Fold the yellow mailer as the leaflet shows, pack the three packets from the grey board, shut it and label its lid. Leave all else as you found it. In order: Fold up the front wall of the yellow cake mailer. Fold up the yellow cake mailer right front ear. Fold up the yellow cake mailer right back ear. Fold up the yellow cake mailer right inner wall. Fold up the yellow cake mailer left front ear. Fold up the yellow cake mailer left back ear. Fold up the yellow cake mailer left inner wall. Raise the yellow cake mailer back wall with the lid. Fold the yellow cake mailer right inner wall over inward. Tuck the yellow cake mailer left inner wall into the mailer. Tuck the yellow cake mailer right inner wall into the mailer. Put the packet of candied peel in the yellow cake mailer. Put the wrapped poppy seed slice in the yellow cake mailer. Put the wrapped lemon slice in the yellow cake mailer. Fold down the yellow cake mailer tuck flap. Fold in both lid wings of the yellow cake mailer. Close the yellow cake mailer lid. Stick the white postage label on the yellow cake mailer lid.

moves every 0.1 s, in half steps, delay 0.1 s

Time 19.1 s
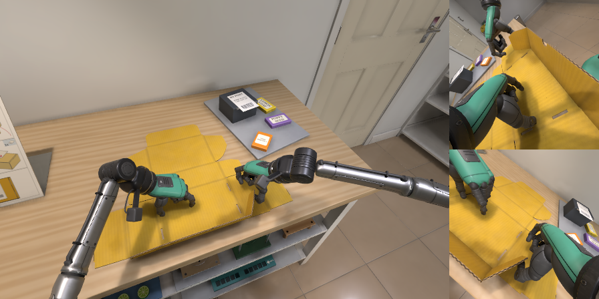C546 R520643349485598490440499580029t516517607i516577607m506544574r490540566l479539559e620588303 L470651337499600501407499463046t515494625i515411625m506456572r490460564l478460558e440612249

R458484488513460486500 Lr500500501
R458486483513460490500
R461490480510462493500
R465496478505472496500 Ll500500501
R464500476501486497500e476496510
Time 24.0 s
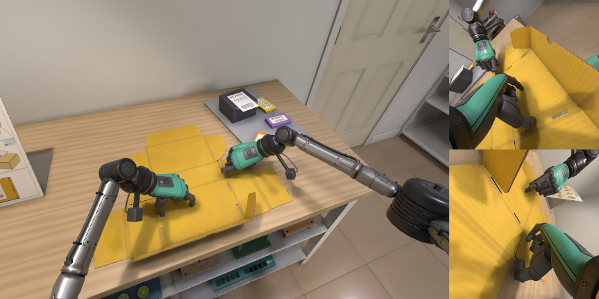C546 R514653378476589538408492461029t516516607i516577607m506544574r490540566l479539559e597597309 L470651337499600501407499463046t515495625i514411625m506456573r490460565l478460559e440611249

R492506497498498505500
R492506497496496506500
R493506499494496507500
R493506499494496507500t502502499
R492506497496496506500
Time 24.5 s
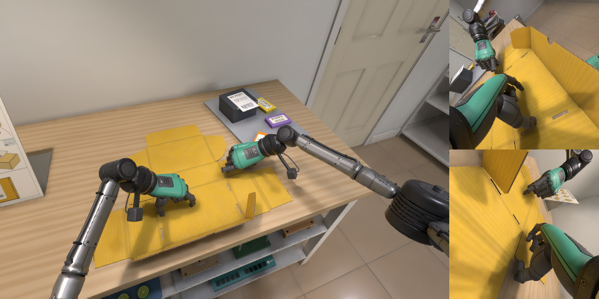C546 R513653377472589536410488459030t516515607i516577607m506544574r490540566l479539559e597598308 L470651337499600501407499463046t515495625i515411625m506456573r490460565l478460559e440611249

R492506497497496508500t501502499
R492506497497496508500t501503499
R492506497496496506500
R490506498496496506500
R490506498496496506500t501503499
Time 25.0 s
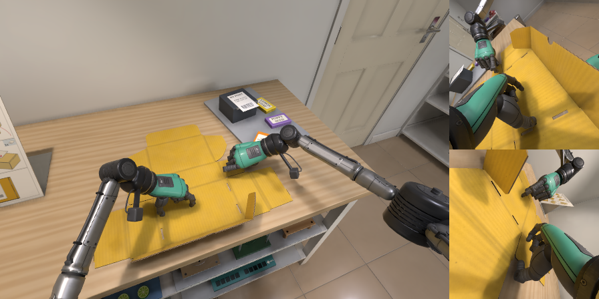C546 R514653377466588534412482457030t516515607i516577607m506544574r490540566l479539559e596599308 L470651337499600501407499463046t515495625i515411625m506456573r490460565l478460559e440611249

R490506496495496509500
R490506496495496509500t501503499
R490506496496494506500t501504499
R490506496496494506500
R488506497497496508500
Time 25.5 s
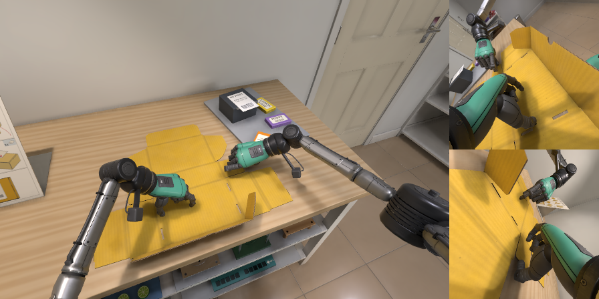C546 R514652377460586530414476455030t516516607i516577607m506544574r490540566l479539559e595600308 L470651337499600501407499463046t515495625i515411625m506456573r490460565l478460559e440611249

R487506495497496508500
R487506495494494507500
R487506495494494507500
R487504495497496508500
R487506495497496508500
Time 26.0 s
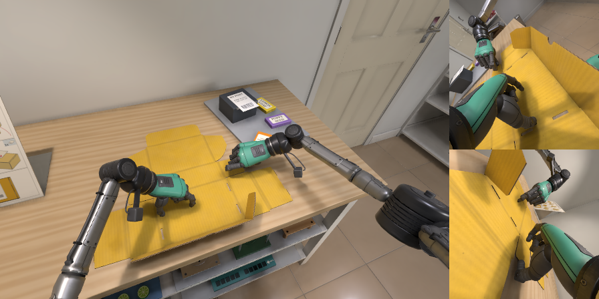C546 R514652377454585528417471453029t516516607i516577607m506544574r490540566l479539559e593601308 L470651337499600501407499463047t515495625i515411625m506456573r490460565l478460559e440611249

R487506495494494507500
R485504495494494507500
R485504495497496508500t502504498
R487504495497496508500
R487504495496494506500
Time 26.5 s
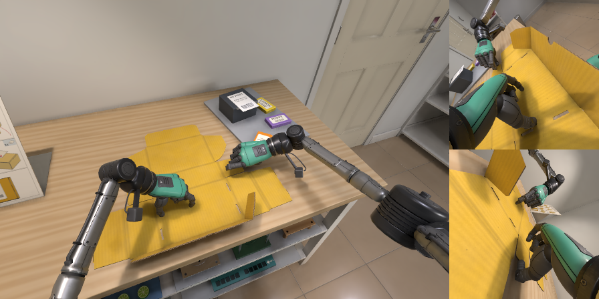C546 R514651377449582525420465451029t516517607i516577607m506544574r490540566l479539559e591602308 L470651337499600501407499463047t516496625i515412625m506456573r490460565l478460559e440611249

R484496494
R484488494497498503500
R482480494t501503499
R480476493e510490504
R475472493
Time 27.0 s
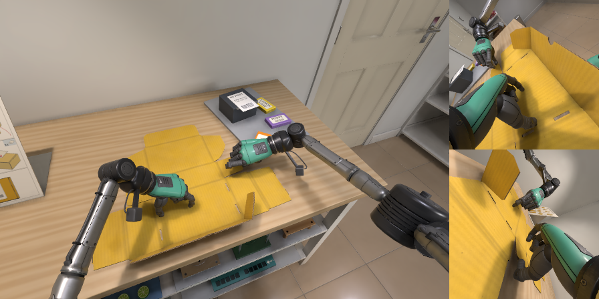C546 R513648376447581523422463451028t517517606i516577607m506544574r490540566l479539559e591602308 L470651337499600501407500463047t516497625i515413625m506456573r490460565l478460559e440612249

R472470490
R464468487t500502499
R457470486
R452476484
R450484484t501500500
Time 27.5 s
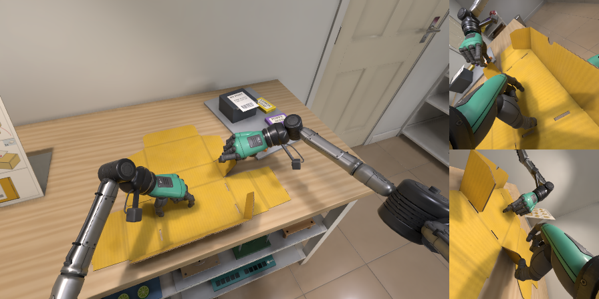C546 R506638373446581522422462450026t516519606i516577607m506544574r490540566l479539559e594599309 L470651337499600501407500463047t515496625i515414625m506456573r490460565l478460559e440612249

R451490486t500499500
R453500485t500498501
R454512485
R455520486t500498501
R459526489
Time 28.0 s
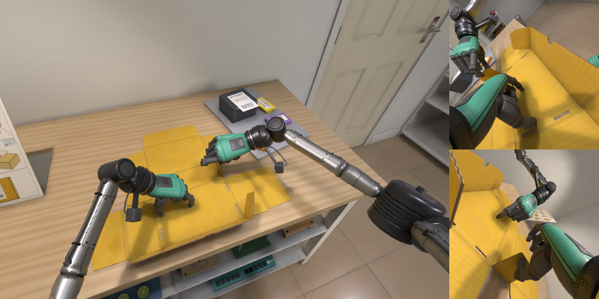C546 R493638368446581522422462450028t516517607i516577607m506544574r490540566l479539559e589600309 L470651337499600501407500463046t515496625i515413625m506456573r490460565l478460559e440612249

R460530489t500499500
R463534490e475506498
R468536492
R481524495
R494512501
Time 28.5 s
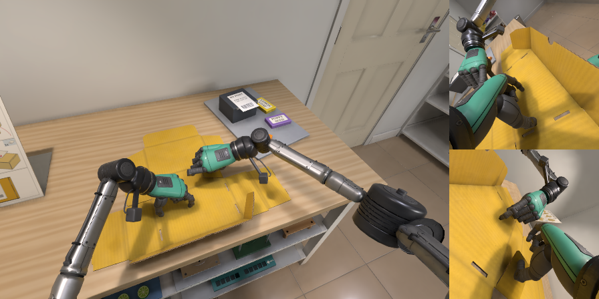C546 R484645365446581522422462450029t516516607i516577607m506544574r490540566l479539559e582602308 L470651337499600501407500463046t515496625i515413625m506456573r490460565l478460559e440612249

hold
hold
hold
R505476507499502494500
R513448510500506489500
R517434510502508488500t499500500
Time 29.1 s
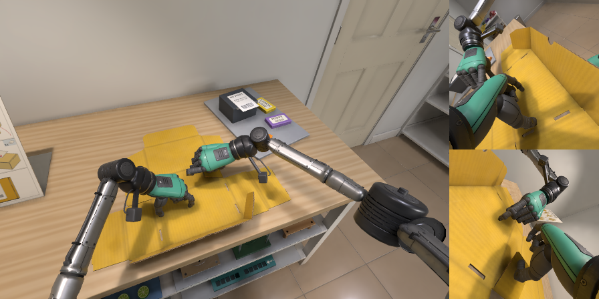C546 R485642365449583523420464451029t516516607i516577607m506544574r490540566l479539559e583601309 L470651337499600501407500463047t515496625i515413625m506456573r490460565l478460559e440612249

R522438510499506487500
R539450510499506487500
R562464508499506487500e556466504
R585484505499504487500t501500500e570472496
R599496504499504487500
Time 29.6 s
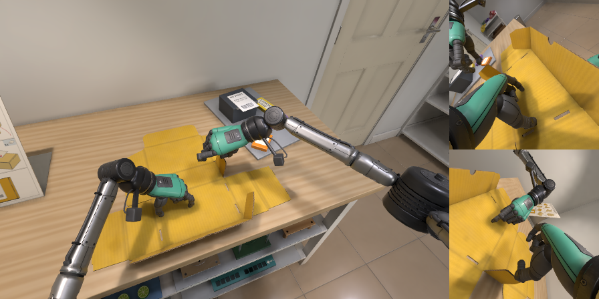C546 R497628366460588527414474456029t515516607i516577607m506544574r490540566l479539559e594592311 L469651337499600501407500463046t515496625i515413625m506456573r490460565l478460559e440611249

R604504504497504488500
R604504504497502488500
R603508502498502486500
R601512503498504486500e563480473
R596532501497504488500e556486472
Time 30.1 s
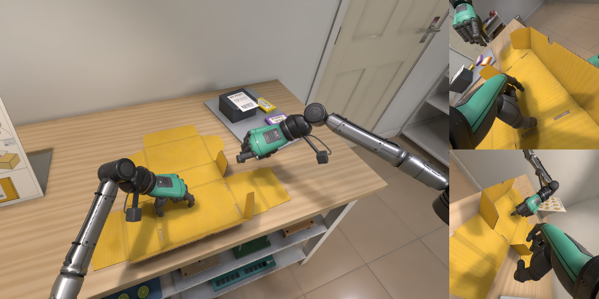C546 R526628366472592527410484459029t516516607i516577607m506544574r490540566l479539559e614588306 L470651337499600501407500463047t515496625i515413625m506456573r490460565l478460559e440611249

R587552500496502491500
R577568498496500491500
R565572499497502493500
R540568498498502494500
R519558498
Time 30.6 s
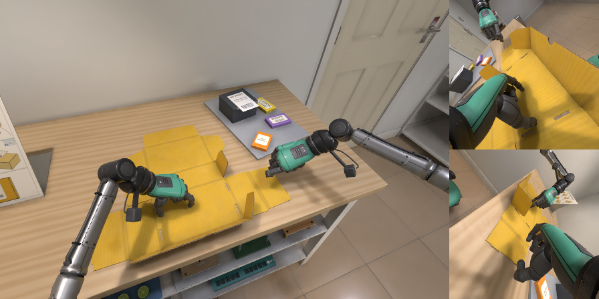C546 R547644364480594526408491462029t516516607i516577607m506544574r490540566l479539559e625588299 L470651337499600501407500463047t515496625i515413625m506456573r490460565l478460559e440611249

R502548499
R493538499
R489528500
R491520499
R494512501
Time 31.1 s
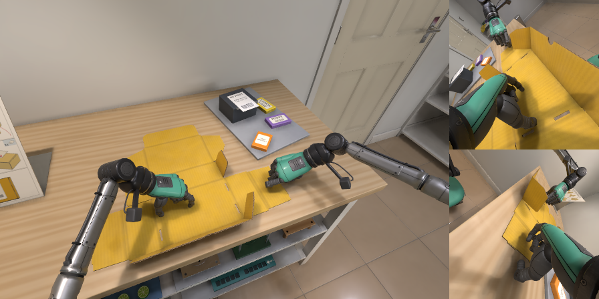C546 R547654363480595526408491462029t516516607i516577607m506544574r490540566l479539559e625592298 L470651337499600501407500463047t515496625i515413625m506456573r490460565l478460559e440611249

hold
hold
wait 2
R490508502
R486508502500498500500
R483508501500496500500
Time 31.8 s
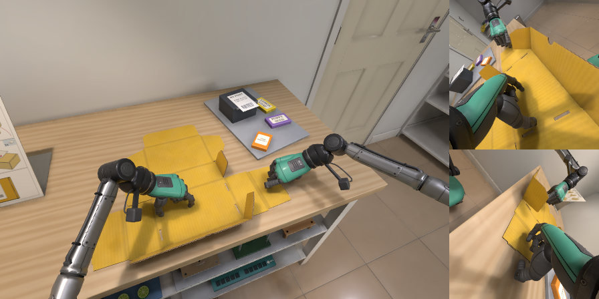C546 R546654363481595526408492462029t516517607i516577607m506544574r490540566l479539559e624592298 L470651337499600501407500463047t515496625i515413625m506456573r490460565l478460559e440611249

R483506501e491498508
R483506501498498501500
R484506503498498501500
R490506502497496503500
R494506501496496506500
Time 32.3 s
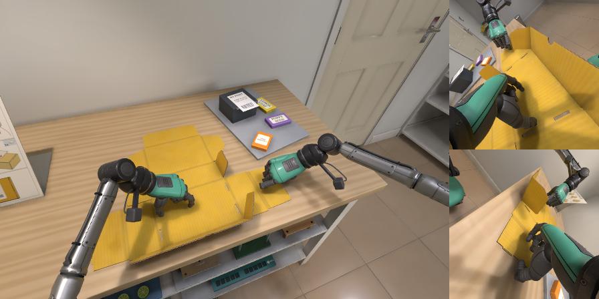C546 R543654363481595526409492460029t516516607i516577607m506544574r490540566l479539559e622592300 L470651337499600501407500463047t515496625i515413625m506456573r490460565l478460559e440611249

R494506501496498506500
R494506501497498508500
R494506501497496508500
R494506502496496506500
R494506502496496506500t500502500
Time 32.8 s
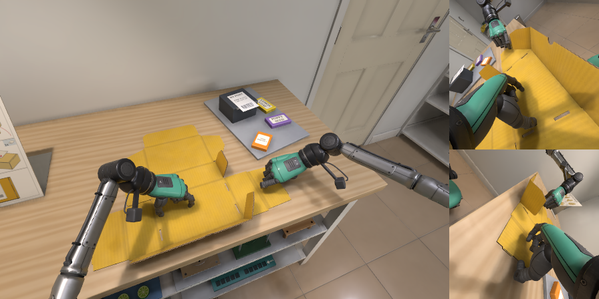C546 R543653362475594523410486458030t516515607i516577607m506544574r490540566l479539559e622593299 L470651337499600501407500463047t515496625i515414625m506456573r490460565l478460559e440611249

R494506501495498509500
R494506501495498509500
R494506501495496509500t499502499
R494506501497496508500t499503499
R492506501496496506500
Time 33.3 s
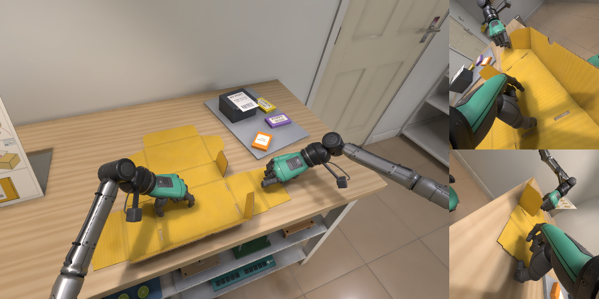C546 R543653362469593520412480457030t517515607i516577607m506544574r490540566l479539559e622594299 L470651337499600501407500463047t515496625i515414625m506456573r490460565l478460559e440611249

R491506499496496506500
R491504499495496509500t499502499
R491504499495496509500
R491504499497496508500
R488504498497496508500t498502499
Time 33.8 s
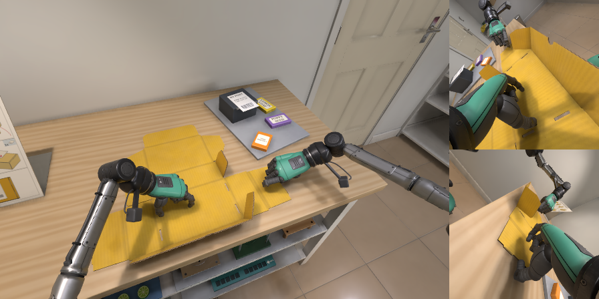C546 R543652362463591517414474456029t516516607i516577607m506544574r490540566l479539559e621595299 L470651337499600501407500463047t515497625i515414625m506456573r490460565l478460559e440611249

R489504500495496509500
R488504498495496509500
R488504498497496508500
R488504498497496508500
R487504499495496509500
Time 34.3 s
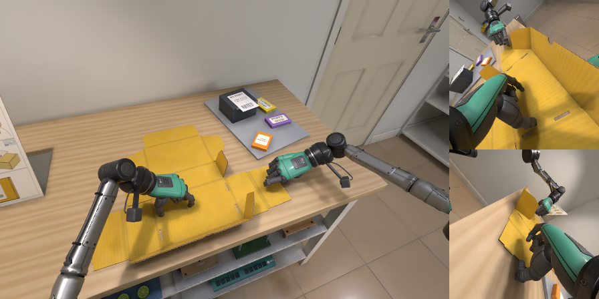C546 R543652362458589515417468454029t516516607i516577607m506544574r490540566l479539559e620597299 L470651337499600501407500463047t515497625i515414625m506456573r490460565l478460559e440611249

R487504499494496507500
R487504499496496506500
R487504499497496508500t500503499
R487504499495496509500
R487498499496496506500
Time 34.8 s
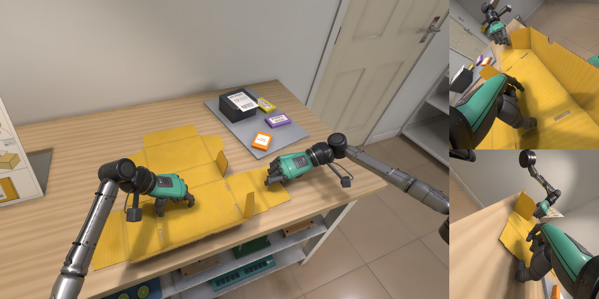C546 R543651362453587512419463454030t516516607i516577607m506544574r490540566l479539559e619598299 L470651337499600501407500463047t515497625i515414625m506456573r490460565l478460559e440611249

R484492498
R481484497
R479476496t499504499
R475472493
R473472492e504488505
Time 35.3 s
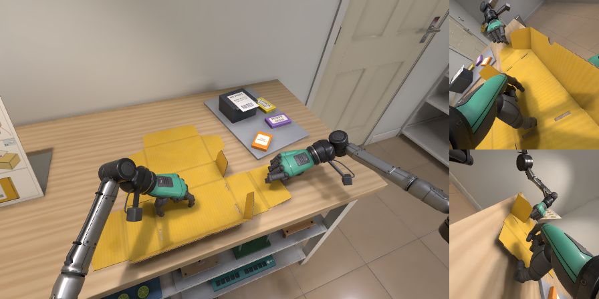C546 R543648362451586511421461454030t517516607i516577607m506544574r490540566l479539559e619597299 L470651337499600501407500463046t515497625i515415625m506456573r490460565l478460559e440611249

R468474492t499505499
R466474491
R462478488
R460484489
R460500489
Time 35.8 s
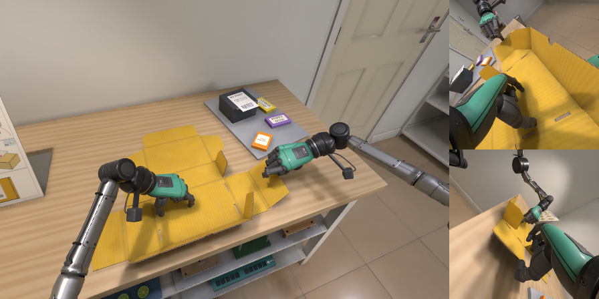C546 R539639360451586511421461453028t516517607i516577607m506544574r490540566l479539559e621594300 L470651337499600501407500463046t515496625i515415625m506456573r490460565l478460559e440612249

R463512490
R468506492
R480476498t501500500
R483460496
R478460494t500499500
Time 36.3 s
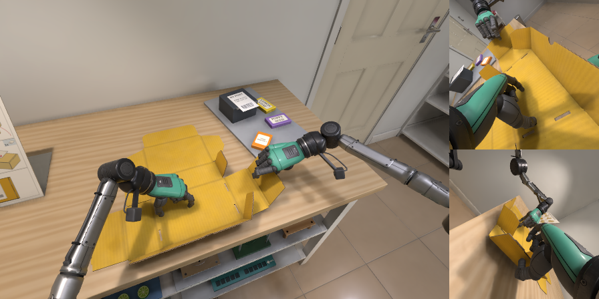C546 R531636357450586510421460453026t516519606i516577607m506544574r490540566l479539559e620594300 L469651337499600501407499463046t515495625i515414625m506456573r490460565l478460559e440612249

R470464491t500499500
R466468491e497486508
R465472489t500499500
R463474490
R462476488
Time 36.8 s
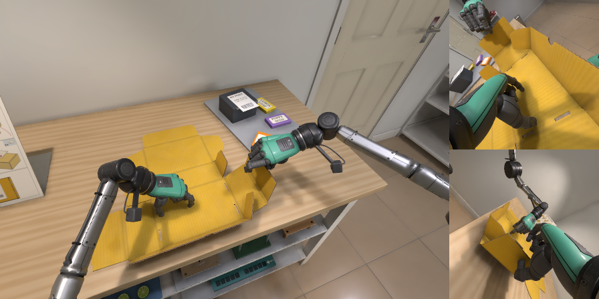C546 R524626354450586510421460453028t516517606i516577607m506544574r490540566l479539559e620591302 L470651337499600501407500463046t515496625i515414625m506456573r490460565l478460559e440612249

R460478489t500499500
R458484488
R455488486
R455490486t499500500
R455492486e482496510
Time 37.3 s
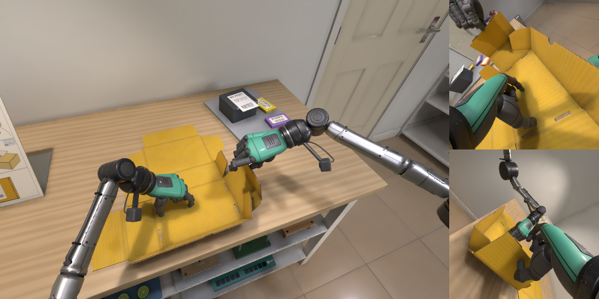C546 R514620349450586510421460453029t516516607i516577607m506544574r490540566l479539559e616591304 L470651337499600501407500463046t515496625i515414625m506456573r490460565l478460559e440612249

R454496485e482496510
R454502485e481500510
R456508484
R458512488
R458520488t501500500
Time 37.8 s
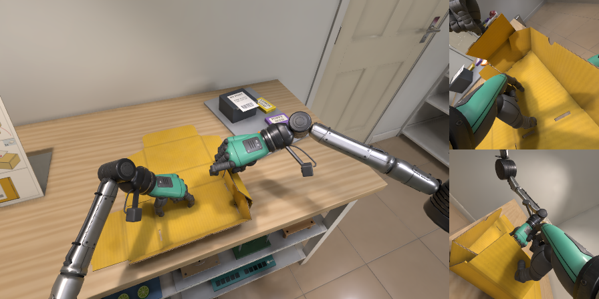C546 R502619344450586510421460453029t515516607i516577607m506544574r490540566l479539559e611590307 L470651337499600501407500463046t515496625i515414625m506456573r490460565l478460559e440612249

R460526489
R467532490t501500500
R473534492
R484526498
hold
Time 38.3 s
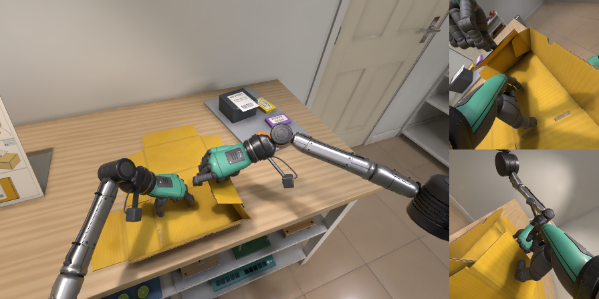C546 R492625340450586510421460453028t515517606i516577607m506544574r490540566l479539559e605594308 L470651337499600501407500463046t515496625i515414625m506456573r490460565l478460559e440612249

Rt502499500
Rt502498500
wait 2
R500484504503504488500t501491506i499505506 Lt500501500i500496501
R499464507509508475500t501484514i499511515 Lt500502500i500494501m500500501
R502452514503508466500t499482517i499510517e482430525 Lt500503500i500493501r500500501
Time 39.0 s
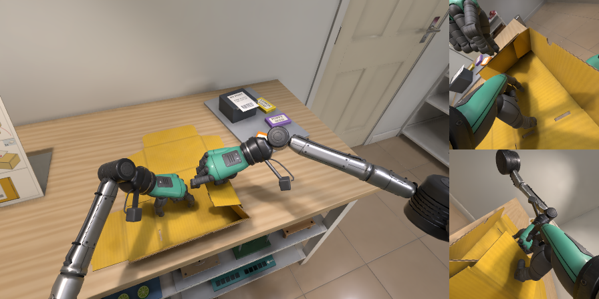C546 R491625340453588511420463453030t517516607i516578609m506544574r490540566l479539559e604593309 L470651337499600501407500463046t515496625i515414625m506456573r490460565l478460559e440612249

R506454519494508461500t493489512 L497524499t500503500i500492500m500500501
R508458525488506457500t499499506i500503504 L495500498i500491500m500500501
R509462527484506457500t501502502 L494468496494498507500i500491499
R510464524484504461500t502505500 L495430498498496505500i501494499
R509468516487504469500t502505499 L492410492499496503500i500500499
